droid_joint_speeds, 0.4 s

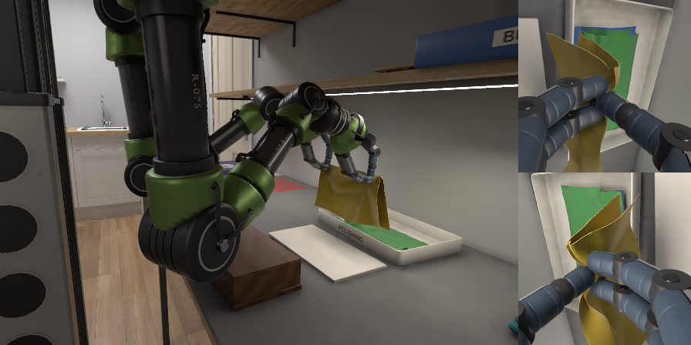R joints -28 -4 129 -33 -63 -152, 530 -80 992, 50 -2 -87, -86 4 -50, 0, tips 0 -16 143, 12 -4 143, -12 -4 145. L joints -23 -2 129 -22 -60 -161, 549 87 997, 50 -2 -87, 87 -4 50, 0, tips 0 3 144, 12 -6 146, -12 -8 145. Torso joints 617. Base. Camera -7 -608 1147, 44 87 -20, 89 -45 1

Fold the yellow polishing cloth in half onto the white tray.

[0.13, 0.16, -0.22, 0.05, 0.14, -0.03, 1.00, 0.000, 0.000, 0.000, 0.000, 0.000, 0.000, 0.000, 0.000, 0.000, 0.07, 0.18, -0.25, 0.07, 0.14, -0.05, 1.00, 0.000, 0.000, 0.000, 0.000, 0.000, 0.000, 0.000, 0.000, 0.000, 0.000, 0.000, 0.000, 0.000]
